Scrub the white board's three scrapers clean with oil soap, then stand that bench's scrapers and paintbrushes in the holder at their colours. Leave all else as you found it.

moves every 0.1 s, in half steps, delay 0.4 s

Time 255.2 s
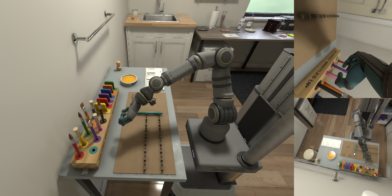C541 R474612351420560509489501401009t514524591i514555592m505536562e584562398

R536516555497496454500e482504498
R535518554497496454500e475508509
R535520554497496454500e470514520
R532524553498496456500e467520526
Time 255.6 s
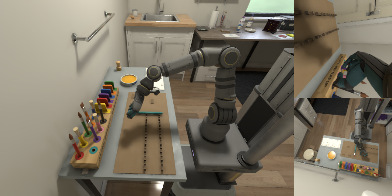C541 R483614362443582505493501400009t514524591i514555592m505536562e586559392

R531528551498496456500
R527532549498496456500
R524538544498498456500
R518544536499498465500
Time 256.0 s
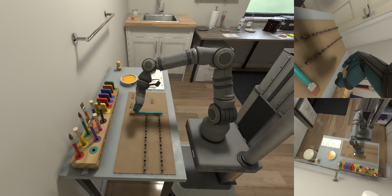C541 R491619372468595502496501400009t514524591i514555592m505536562e581561394

R512544523498498475500
R508530512
hold
hold
